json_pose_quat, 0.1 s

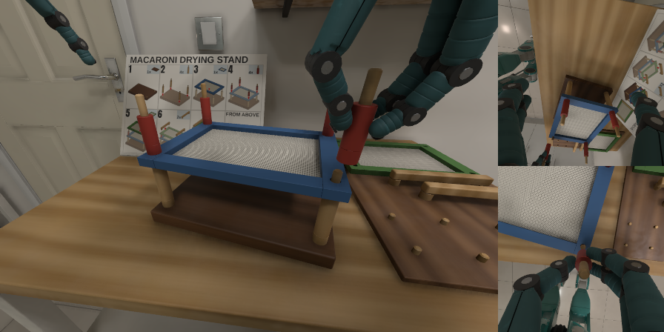R 369 -66 203, 25 5 -97, 15 -99 -1, 11, tips 0 -14 146, 12 15 147, -12 15 147. L 455 323 254, 2 -24 -97, 100 10 0, 126, tips 0 75 145, 12 -74 147, -12 -74 147. Base. Head 7 29. Camera 198 10 241, 87 10 -48, 12 -99 0
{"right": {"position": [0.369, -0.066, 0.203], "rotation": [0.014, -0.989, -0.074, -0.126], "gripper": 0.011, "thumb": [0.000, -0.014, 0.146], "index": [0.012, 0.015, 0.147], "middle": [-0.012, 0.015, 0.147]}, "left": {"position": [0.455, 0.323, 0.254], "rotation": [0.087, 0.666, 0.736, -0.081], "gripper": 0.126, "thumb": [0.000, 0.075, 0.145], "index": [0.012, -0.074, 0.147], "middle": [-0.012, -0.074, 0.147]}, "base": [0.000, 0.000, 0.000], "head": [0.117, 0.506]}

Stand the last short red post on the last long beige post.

{"right": {"position": [0.372, -0.065, 0.201], "rotation": [0.009, -0.990, -0.075, -0.122], "gripper": 0.000, "thumb": [0.000, -0.009, 0.144], "index": [0.012, 0.010, 0.145], "middle": [-0.012, 0.011, 0.146]}, "left": {"rotation": [0.088, 0.666, 0.736, -0.080]}, "head": [0.114, 0.504]}
